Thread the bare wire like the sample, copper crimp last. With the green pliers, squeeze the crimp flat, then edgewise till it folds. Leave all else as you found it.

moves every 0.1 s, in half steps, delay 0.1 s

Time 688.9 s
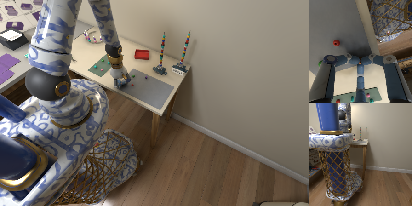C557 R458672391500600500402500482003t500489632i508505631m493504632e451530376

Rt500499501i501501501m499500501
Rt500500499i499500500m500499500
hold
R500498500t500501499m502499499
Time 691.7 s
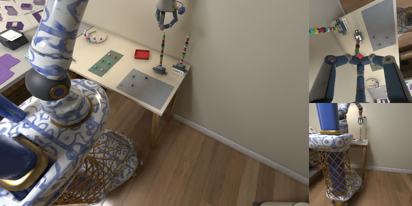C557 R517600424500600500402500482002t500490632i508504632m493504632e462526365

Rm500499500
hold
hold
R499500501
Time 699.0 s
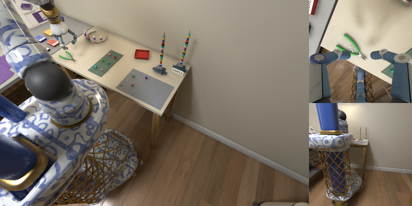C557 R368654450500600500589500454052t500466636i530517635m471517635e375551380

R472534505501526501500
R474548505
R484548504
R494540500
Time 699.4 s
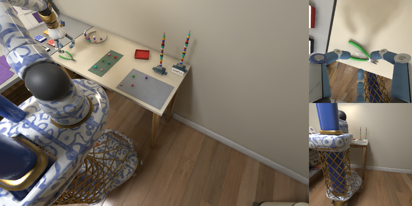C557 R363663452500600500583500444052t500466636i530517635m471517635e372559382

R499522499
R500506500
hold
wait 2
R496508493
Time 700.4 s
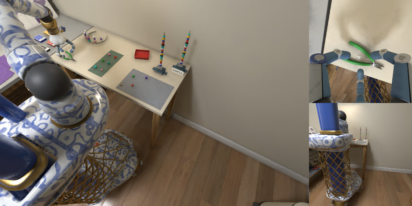C557 R361669449500600500583500445052t500466636i530517635m471517635e371561382

R500520497
R500510500
hold
hold
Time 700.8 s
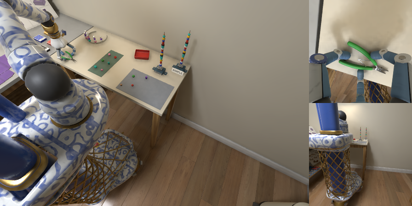C557 R361674448500600500583500445053t500466636i530517635m471517635e370564383

R500506500t500502497m502499497
R500510500t500505497m504498497
Rm500500499
Rm500500501
hold
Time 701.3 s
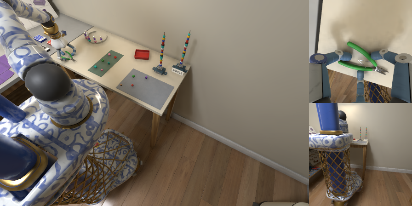C557 R361674449500600501583500444049t500471633i530517634m471516634e370564383

hold
Rt500496502i498499500m501500500
Rt500499500i493496498m505497498
Rt500504499i489494496m510495496
Rt500508496i486492494m513493494
Rt500506497
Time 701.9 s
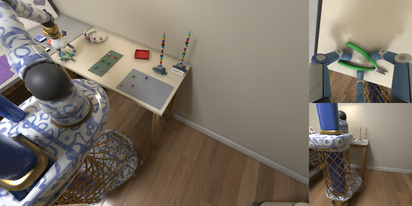C557 R361675448500600500583500445046t500470633i528515633m473515633e370565383

Rt500509496i487494494m513494494
Rm511495496
Rt500505499
Ri490497496
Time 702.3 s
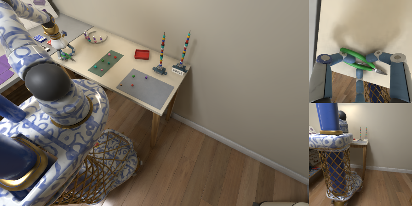C557 R361675448500600500583500445027t500481629i521509630m479509630e370565383

hold
hold
hold
hold
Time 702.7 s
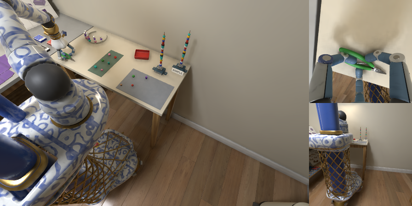C557 R361675448500600500583500445026t500482629i521508631m479508631e370565383

R500498500
R500494500
R500490500
R501488499
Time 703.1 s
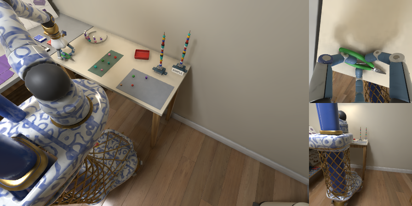C557 R361675448500600500583500445026t500482629i521508631m479508631e370565383

R501488499
R500488500
R500492500
R500496500
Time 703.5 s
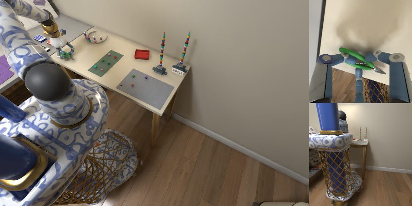C557 R361672448500600500583501445026t500482629i521508631m479508631e370563382

hold
hold
R500496500t500499500i492499496m509500496
R500494500t500498501i494500498m506501498
R500494500t500496502i496501499m505502499
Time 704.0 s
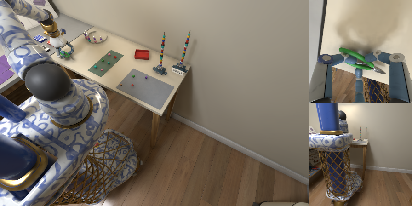C557 R361672448500600500583500445026t500482629i521508631m479508631e370563382

R501494499i497502499m504502499
R501494499t500497501i497502499m503502499
R500494500t500498501i497502499
R500496500t500498501i497501499m503501499
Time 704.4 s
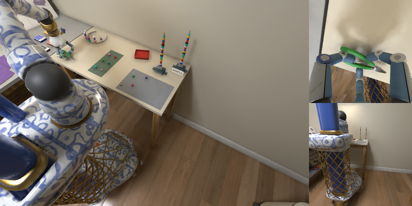C557 R361671448500600500583501445031t500478631i522510632m478510632e371562382

R500496500i497501499m503501499
hold
Rt500499500m503501499
Ri496500499
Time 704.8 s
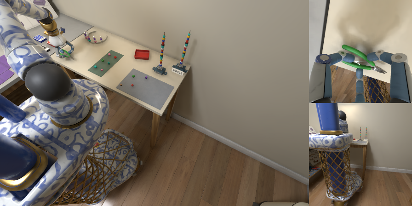C557 R361670448500600500583500445035t500476632i524512633m477511632e371561382

hold
R501496499
R501494499
hold
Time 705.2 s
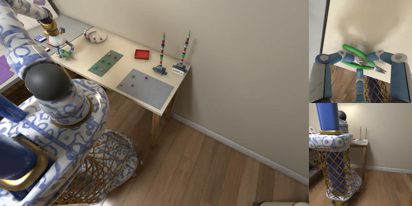C557 R361670448500600500583500445036t500476632i524512633m476511633e371561382

hold
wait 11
R500478500i496500499m504500499
R503456500i497500499
R513432499m503500499
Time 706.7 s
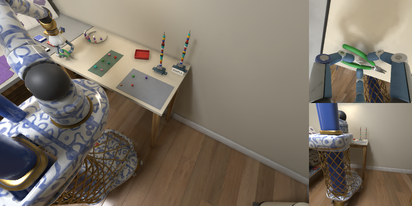C557 R361668448500600500583500445036t500476632i524512633m476512633e371560381

R524418499499498499500t500499501
R545416495
R562424492499498499500m504500499
R581438491499492499500
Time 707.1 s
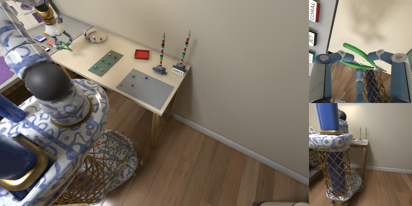C557 R367651448500600500584500445038t500475632i525512633m475512633e375549377

R592452488499488499500
R596464487499488501500
R599468487500490500500
R601470488499492499500
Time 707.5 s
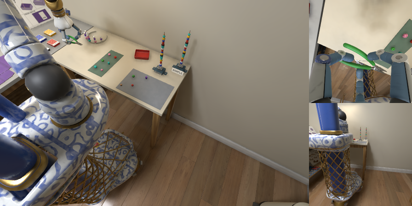C557 R389639445499600500588501452038t500475633i525512633m475512634e387534375

R599470487499492499500
R602470487499492499500e540476498
R602468487499492499500
R598468488499490499500
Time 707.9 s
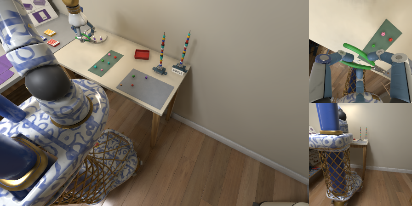C557 R408634443500600500590500457038t500475633i525512633m475512634e394530375

R599470487499490499500
R599470487500492500500
R599470487500492500500
R599468487499492499500
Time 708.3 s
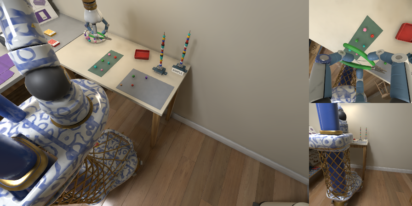C557 R432626441499600500594501465038t500475633i525512633m475512634e408524374

R598470488499492499500
R601470488500492500500
R601470488500490500500
R599468487500490497500
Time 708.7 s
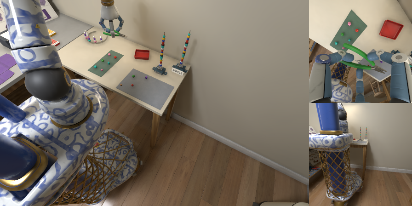C557 R455620438499600500596501471038t500475633i525512633m475512634e418523375

R598470485500490497500
R601474485500490500500
R599478484500492500500e545514515
R593482484
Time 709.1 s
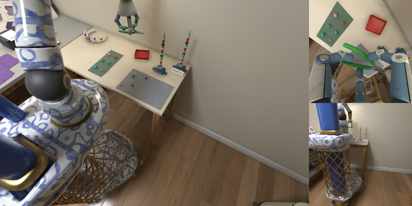C557 R474614436500600500597500478038t500475633i525512633m475512634e426524376

R584486485
R564492488
R544498490
R523498495
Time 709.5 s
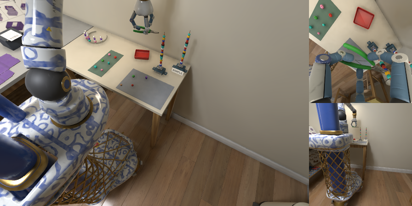C557 R492611433500600500598500479038t500475633i525512633m475512634e435527379

hold
hold
hold
hold
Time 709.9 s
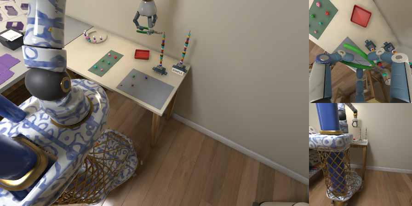C557 R495611433500600500598500479038t500475633i525512633m475512634e437528379

hold
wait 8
R501498490
R503496483
R506496486
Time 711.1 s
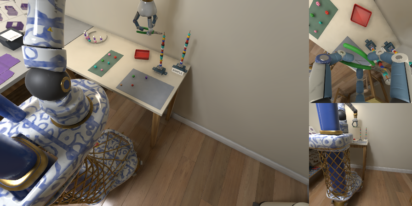C557 R495611431500600500598500479038t500475633i525512633m475512634e437527378

R506498492
R506500494
R507498496
R507498496
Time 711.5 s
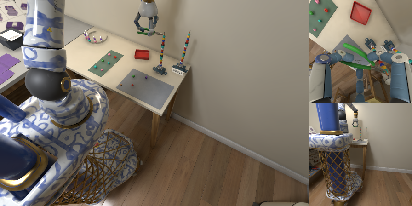C557 R497611429500600500598500479038t500475633i525512633m475512634e438527378

R507500496
R509500494
R510500496
R510498499
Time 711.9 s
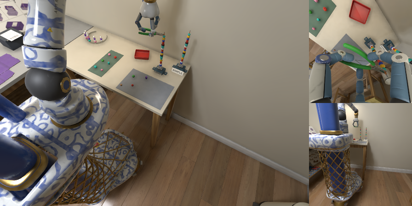C557 R498611429500600500598500479038t500475633i525512633m475512634e439527378

R508498500
R507500499
R506500500
R503498500
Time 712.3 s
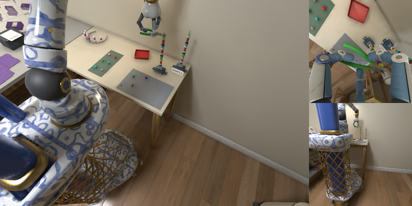C557 R500611428500600500598500479038t500475633i525512634m475512634e439527378

R501498499
Rm504500498
hold
hold
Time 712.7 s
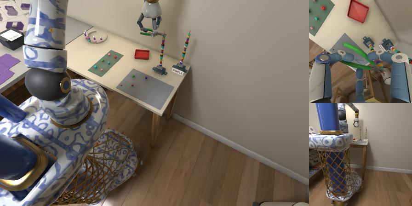C557 R500611428500600500598500479038t500475633i525512634m475512634e440527378

R503500500
R504500499t500504498i491497496m510497496
R504498499t500510494i483493490m518493490
R504498499t500515491i476489483m525489483
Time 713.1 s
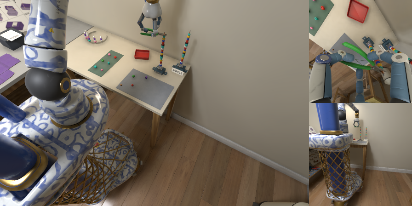C557 R501611428500600500598500479035t500478631i525511633m475510633e440528378

R504500499t500513493i474489482m526489482
R504500499t500507497
Rt500501500
Rt500499502
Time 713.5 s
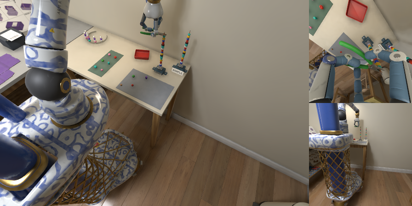C557 R502611428500600500598500479024t500490624i525505632m475504632e441528378

Rt500499501
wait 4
R493500501
R491500503t500497501i478498488m521498488
R489500503t500494503i483500492m517500492
R489500503t500492504i487502495m513502495
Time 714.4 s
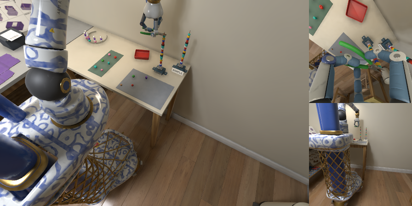C557 R502611428500600500598500479026t500488626i525505632m475505632e440528378

R489498503t500492504i490502496m511502496
Rt500494503i491502497m509502497
R491500503t500495502i493501497m507501497
R490500501m506501497
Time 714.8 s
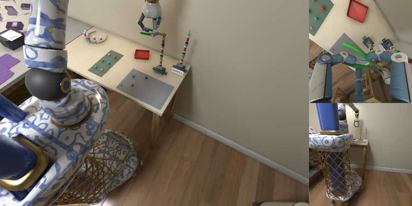C557 R501611428500600500598500479034t500480630i525510633m475510633e440528378

R483498503t500497501i494500498m506500498
R477498505i495500498m505500498
R477500508
R482500510i496500499m504500499
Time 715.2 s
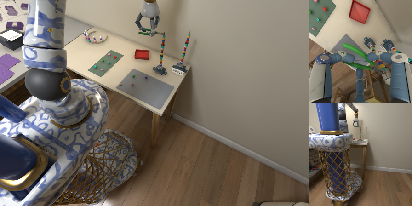C557 R497611429500600500598500479036t500476632i524512633m476511633e438527378

R490500515
R496502518i497501499
R501502513t500499500m504500498
R501500504
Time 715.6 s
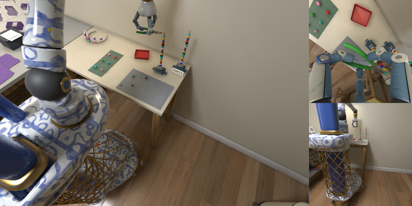C557 R495611433500600500598500479037t500476632i525512633m475512634e437528379

hold
hold
Rm504500499
hold
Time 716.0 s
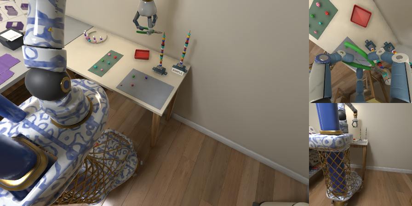C557 R495611433500600500598500479038t500475632i525513634m475512633e437528379

hold
hold
Rm504500498
hold
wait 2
